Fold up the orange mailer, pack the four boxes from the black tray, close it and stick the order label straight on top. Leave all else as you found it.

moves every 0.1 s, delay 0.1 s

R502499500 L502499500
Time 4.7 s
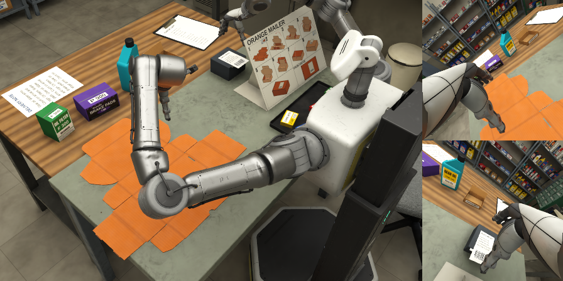C547 R520719600500600500429500570103t509490633i525612635m507613635r489613631e619690609 L456706483500600500571500429103t509510633i525388635m507387635r489387631e472691386

R502497500 L502497500
R501493500e499495500 L501492500e498495502
R501487500e499488500 L501486500e499488502
R502480500e499483500 L502480499e498484503
R502475500e498480500 L502476499e497482504
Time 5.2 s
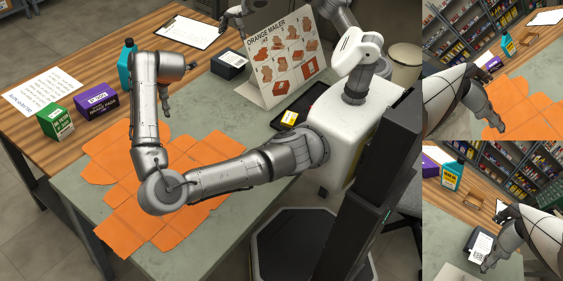C547 R520715600500600500429500570103t509490633i525612635m507613635r489613631e618686609 L456702483500600500571500429103t509510633i525388635m507387635r489387631e472688386

R501474500e498478500 L502474500e498479504
R501478500e499480500 L502477500e498481503
R502480500e499481500 L501479500e498482503
R502480500e499481500 L501480500e498482502
R502477500e499480500 L502477500e498480503
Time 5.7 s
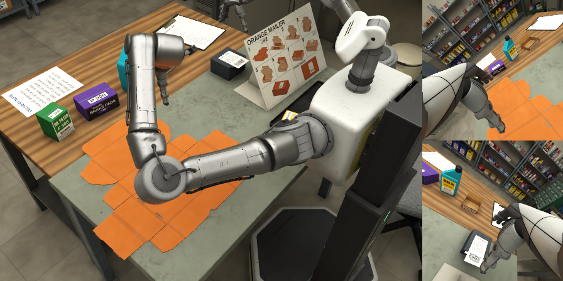C547 R520702600500600500429500570103t509490633i525612635m507613635r489613631e618675609 L456690483500600500571500429103t509510633i525388635m507387635r489387631e471677387

R501477499e498480500 L502477499e498480503
R501477499e498479500 L502477499e498480502
R501478500e499479500 L501477500e498479503
R502478500e499479500 L501477500e499479502
R502480500e499481500 L502479500e499481502
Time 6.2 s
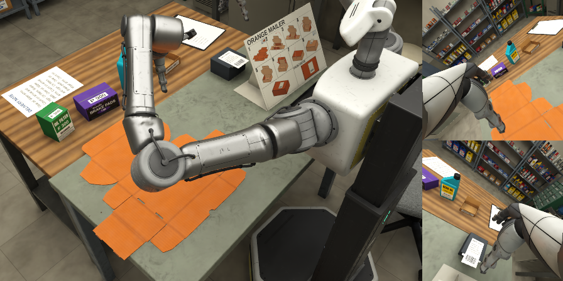C547 R520690600500600500429500570103t509490633i525612635m507613635r489613631e618663609 L456677483500600500571500429103t509510633i525388635m507387635r489387631e471665387

R502481500e499483500 L502481500e498483502
R502481500e499482500 L501481500e498483502
R501484500e499483500 L501484500e499483501
R501489500e499489501 L502490499e499488500
hold
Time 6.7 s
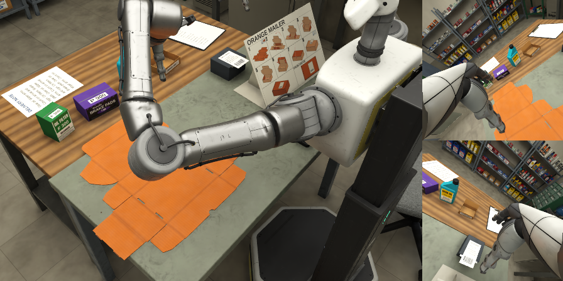C547 R520680600500600500429500570103t509490633i525612635m507613635r489613631e618652609 L456668483500600500571500429103t509510633i525388635m507387635r489387631e472654386

R502499500
hold
hold
hold
B500501500
L502498500 B497505501
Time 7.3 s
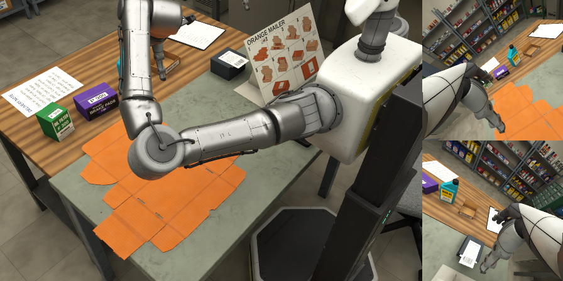C547 R520680600500600500429500570103t509490633i525612635m507613635r489613631e619651609 L456668483500600500571500429103t509510633i525388635m507387635r489387631e472652386

B493513501
B490521502
B486529503
B482537503
B479543503
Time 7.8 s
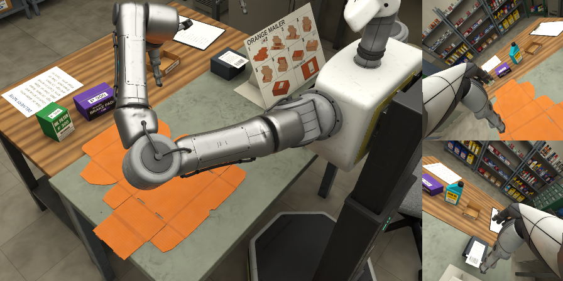C547 R516680591500600500429500570103t509490633i525612635m507613635r489613631e615651600 L453667474500600500571500430103t509510633i525388635m507387635r489387631e469652376

B476548504
B474553505
B472557506
B471560506
B470561506
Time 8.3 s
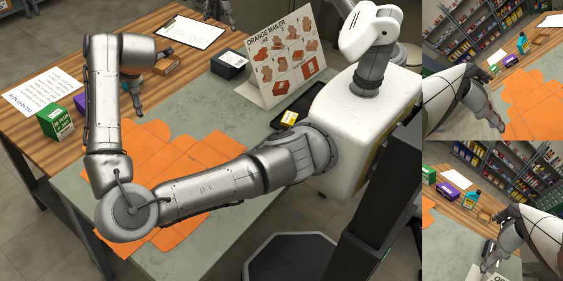C547 R504680560500600500427500569103t509490633i525612635m507613635r489613631e602651571 L443667442500600500572500431103t509510633i525388635m507387635r489387631e461652344

B470561506
B470561506
B471559505
B472556505
B474552505
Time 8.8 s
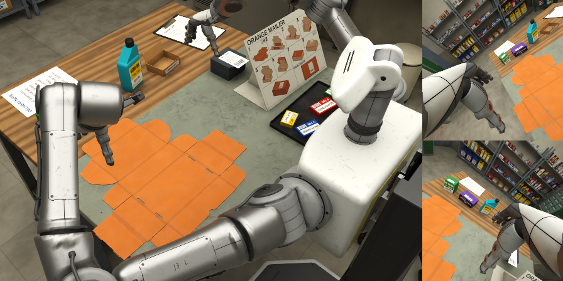C547 R490680522500600500426500567103t509490633i525612635m507613635r489613631e588651536 L431668402500600500574500433103t509510633i525388635m507387635r489387631e451652306

B477547504
B480541504
B483534504
B487526503
B491519501
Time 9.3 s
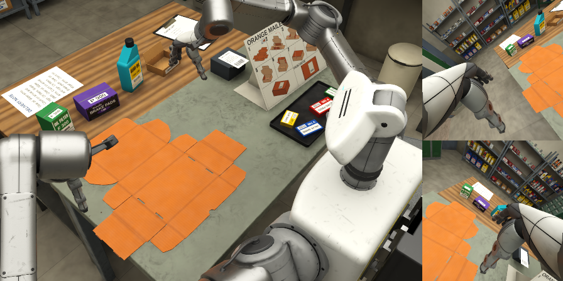C547 R480680494500600500425500566103t509490633i525612635m507613635r489613631e579651509 L424668373500600500575500434103t509510633i525388635m507387635r489387631e445652278

B495511501
hold
hold
hold
hold
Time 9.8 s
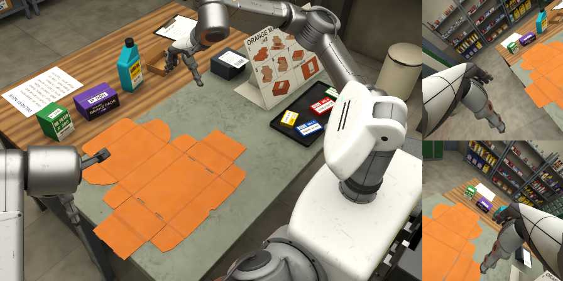C547 R478680488500600500425500566103t509490633i525612635m507613635r489613631e576651504 L422668368500600500575500434103t509510633i525388635m507387635r489387631e444652272

hold
hold
hold
hold
hold
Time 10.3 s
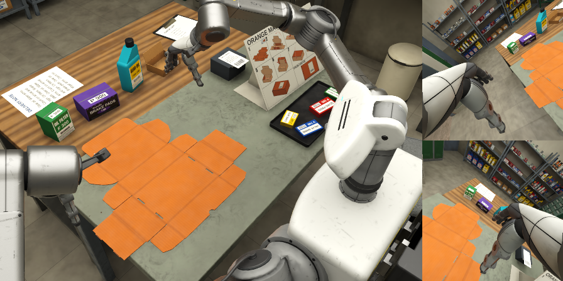C547 R478680488500600500425500566103t509490633i525612635m507613635r489613631e576651504 L422668367500600500575500434103t509510633i525388635m507387635r489387631e444652271

hold
hold
L504501502501500498500
L510504508503501495500e497504502
L516508514506502491500e497505503
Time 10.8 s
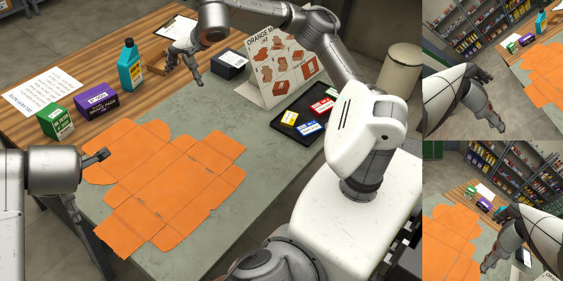C547 R478680488500600500425500566103t509490633i525612635m507613635r489613631e576651504 L423668368503600501575499434103t509510633i525388635m507387635r489387631e444652272

L523510519509502487500e497507503
L530511523512501481500e497509503
L537510527514501476500e497510502
L541507530516499470500e496513504
L544502531517496463500e496516503
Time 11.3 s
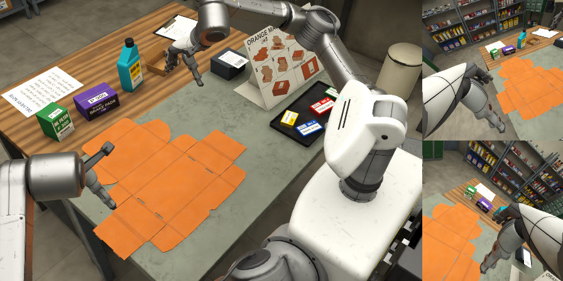C547 R478680488500600500425500566103t509490633i525612635m507613635r489613631e576651504 L440674382535591520571488431103t509510633i525388635m506387635r489387631e443655272

L542495532517492456500e497515501
L535487531517488450500e498517501
L523482531515483445500e498519500
L506480530512478439500e498522500
L485485528508474435500e499524500
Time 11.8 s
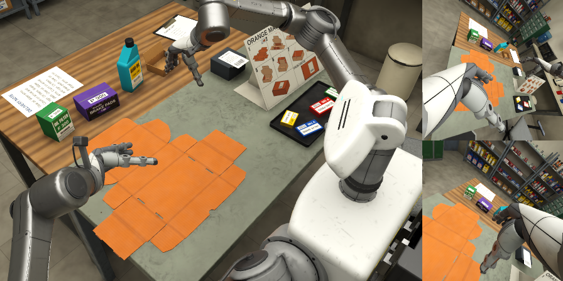C547 R478680488500600500425500566103t509490633i525612635m507613635r489613631e576651504 L458665401581523554557448437103t509510633i525388635m506387635r489387631e442663273

L462498526504470431500e499523500
L442519521500465428500e500525500
L432531518497463427500e499524503
L436518522500466429500e492524517
L448507529502470431500e486523530
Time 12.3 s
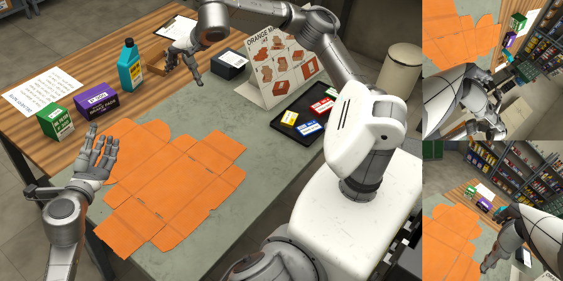C547 R478680488500600500425500566103t509490633i525612635m507613635r489613631e576651504 L428668415506449586490414450103t509510633i525388635m506387635r489387631e441674273

L462514532500473432500e484519537
L479533530495477433500e485516540
L496545527491479436500e486513541
L505549519487479440500e488510540
L506551509485479445500e491507536
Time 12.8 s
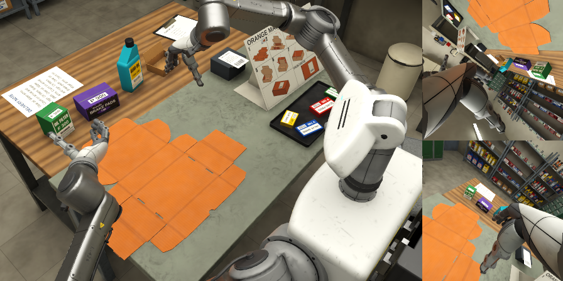C547 R478680488500600500425500566103t509490633i525612635m507613635r489613631e576651504 L410685430429502570434464434103t509510633i525388635m506387635r489387631e434685291

L505562503485480446500e495510528
L506570500487481447500
L511567498488482450500
L517558497488484455500
L521547497489486461500e500510514
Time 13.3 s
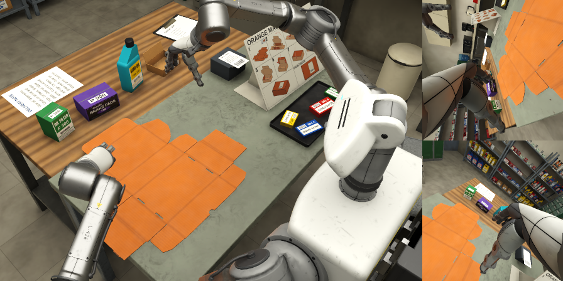C547 R478680488500600500425500566103t509490633i525612635m507613635r489613631e576651504 L415724430454582535449508415103t509510633i525388635m506387635r489387631e432692304

L521537497490487467500e500508512
L519527497492489473500e501509510
L516520497493492479500e501508509
L512513498495494485500e500504509
L508507499497496491500e500503506
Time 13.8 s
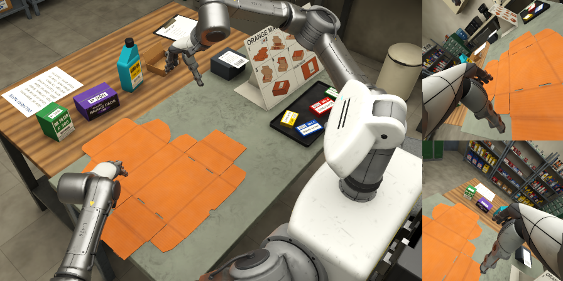C547 R478680488500600500425500566103t509490633i525612635m507613635r489613631e576651504 L427742428498599515474515404103t509510633i525388635m506387635r489387631e432697309

hold
L502500500
hold
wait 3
L501498499
L502498499
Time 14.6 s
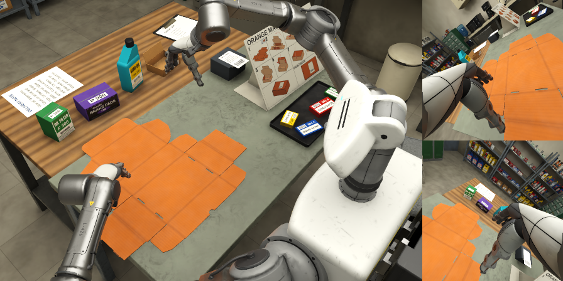C547 R478680488500600500425500566103t509490633i525612635m507613635r489613631e576651504 L428743428503599514477514404103t509510633i525388635m506387635r489387631e432698310

L502498499
hold
hold
hold
R500500498
R498502495497500502500
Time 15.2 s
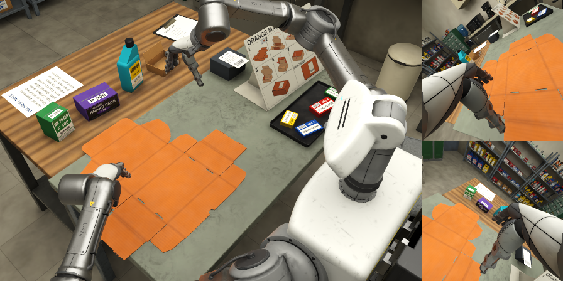C547 R478680488500600500425500566103t509490633i525612635m507613635r489613631e576651504 L428743427503599514477514404103t509510633i525388635m506387635r489387631e432698310

R494506490493500504500
R489510484489501507500e497512501
R485513477485501509500e496516501
R482514470480502511500e495522501
R479514464474504513500e495530501
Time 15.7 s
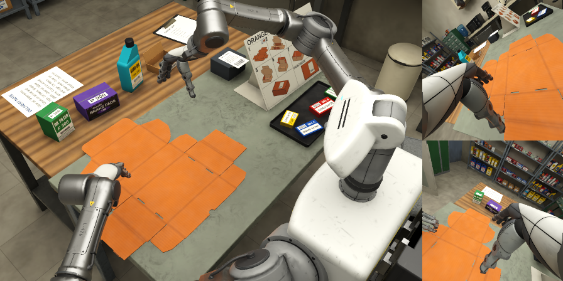C547 R472685479489597481425505566103t509490633i525612635m506613635r489613631e575656504 L428743427503599514477514404103t509510633i525388635m506387635r489387631e432698310

R478512460468505515500e497534502
R478508457462507515500e499539500
R480501457456509515500e501542499
R481494461450512514500e503549497
R483486469444514513500e504554494
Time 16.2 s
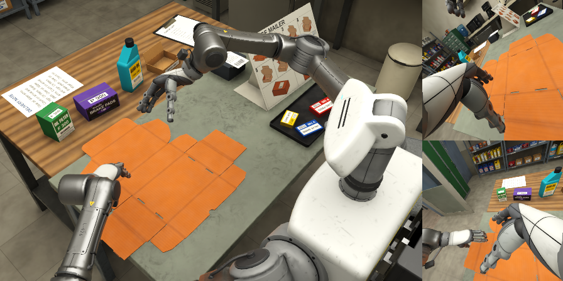C547 R458688454462558428430532564103t509490633i525612635m506613635r489613631e574673504 L429743427503599514477514404103t509510633i525388635m506387635r489387631e433697310

R486478481438516511500e507554492
R492469493431516508500e510549491
R501458502428513502500e510534493
R507453509430508496500e509517497
R508458516432504492500e507508499
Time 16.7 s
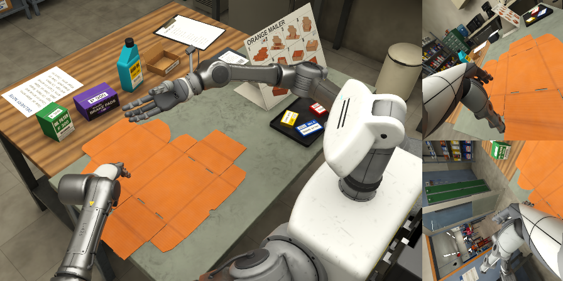C547 R452667449438457435437578509103t509490633i525612635m506613635r489613631e578695501 L428743427503599514477514404103t509510633i525388635m506387635r489387631e432697310

R504468525431504489500e508507500
R500482535431505485500e508507500
R498498540431505483500
R497514540432506482500
R497529538434508480500e507504500
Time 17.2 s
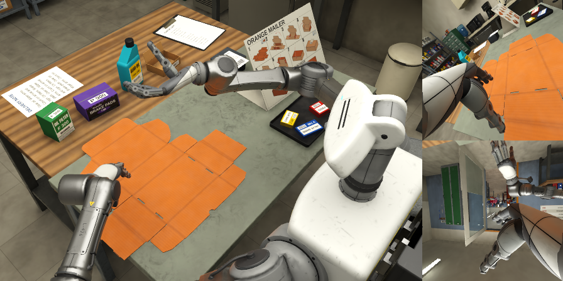C547 R451656469418445518453544423103t509490633i525612635m506613635r489613631e583696502 L428743427503599514477514404103t509510633i525388635m506387635r489387631e432698310

R498543534436509478500e507503500
R501556527438511476500e507502501
R507563519441513475500
R512567511445514474500
R518567503450515474500
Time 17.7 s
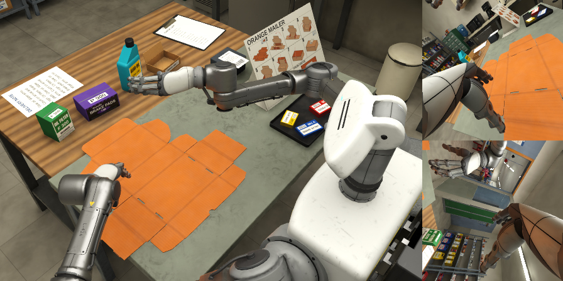C547 R452688486421532552439470427103t509490633i525612635m506613635r489613631e587696503 L428743427503599514477514404103t509510633i525388635m506387635r489387631e432698310

R523565495455516474500
R527560490460516475500e504497501
R529554486466516476500e504494502
R531548485471515477500
R530542488475515478500
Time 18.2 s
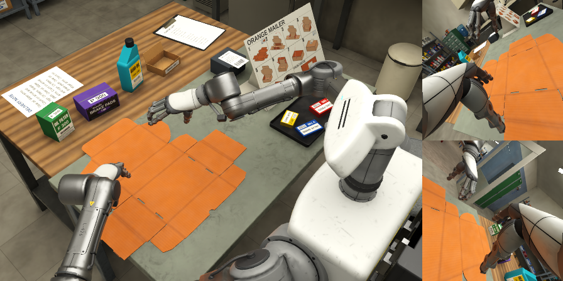C547 R467724481464591520408468478103t509490633i525612635m506613635r489613631e592696503 L429743427503599514477514404103t509510633i525388635m506387635r489387631e432697310

R528536494481515479500
R523528501487514482500
R517520505493511487500e496505498
R511513505496508492500
R507507503498505495500
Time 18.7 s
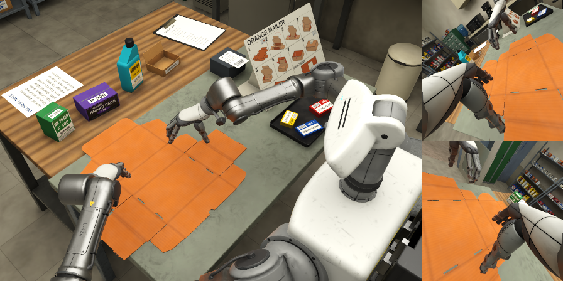C547 R480742479496600498400497508103t509490633i525612635m506613635r489613631e593697503 L428743427503599514477514404103t509510633i525388635m506387635r489387631e433698310

hold
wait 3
R501499500
hold
R501498499
hold
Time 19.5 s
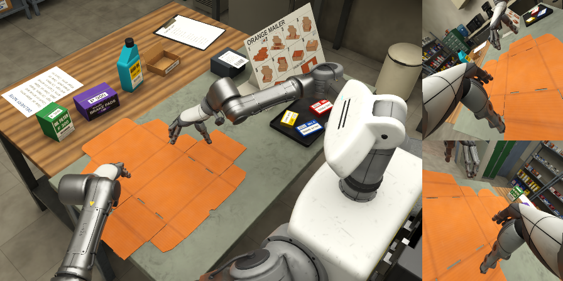C547 R481743480500600497401500511103t509490633i525612635m506613635r489613631e593697503 L429743427503599514477514404103t509510633i525388635m506387635r489387631e432698310

R501499499
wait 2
Li498500500m499510500r500504501
Li495500500m499537491r499525499
Li493500500m499558467r499561478
Li494500500m501548451r500561450
